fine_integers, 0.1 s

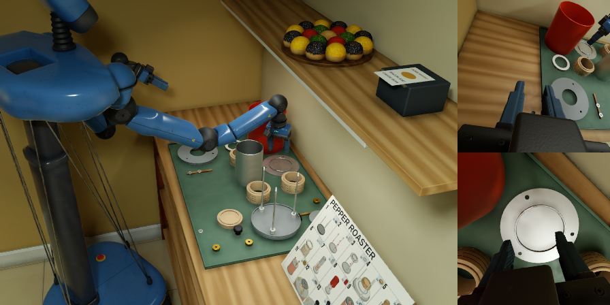R 653 -495 88, 11 -3 -99, 29 -96 6, 62. L 502 53 255, 61 -58 -54, -62 -78 13, 28. Base. Camera -718 -1450 1156, 62 56 -55, 68 -74 1
65269,-49462,8799,30627,4583,1574,6196,50223,5287,25462,23325,-7212,11880,2818,0,0,0

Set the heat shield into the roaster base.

65291,-51017,6762,31010,4780,101,6196,50209,5287,25470,23325,-7215,11877,2818,-1,-4,2
